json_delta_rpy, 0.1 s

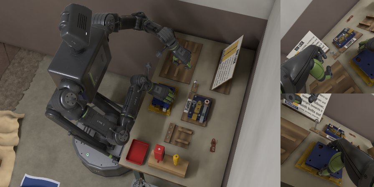R 375 125 47, 4 23 -97, 100 -2 3, 91, tips 15 -5 124, 21 101 125, 4 100 126, -13 100 122, -28 97 106. L 437 257 153, 0 1 -100, -98 19 0, 16, tips 17 -25 107, 17 -69 108, 6 -43 74, -10 -41 66, -21 -39 60. Base. Camera 669 -725 1755, -22 42 -88, 94 33 -7

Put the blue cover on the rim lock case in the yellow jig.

{"right": {"position": {"x": 0.0, "y": 0.0, "z": -3.0}, "grip": 0.79}}
